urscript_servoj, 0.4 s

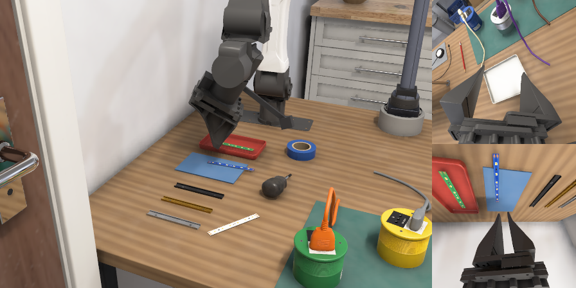R joints 0 -2 120 56 119 74, 329 -346 843, 9 -48 -87, 97 24 -4, 15. L joints -27 -56 156 38 65 115, 296 299 905, 73 -10 -67, -53 -70 -48, 75. Camera 1135 -68 1282, -84 -29 -46, -33 94 0
servoj([-0.0024, -0.0276, 2.0891, 0.9808, 2.0756, 1.2942]) # right
rq_move(204) # right
servoj([-0.4756, -0.9711, 2.7220, 0.6556, 1.1295, 2.0026]) # left
rq_move(0) # left

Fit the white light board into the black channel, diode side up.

servoj([0.0873, 0.2168, 1.8176, 0.8759, 2.0528, 1.0718]) # right
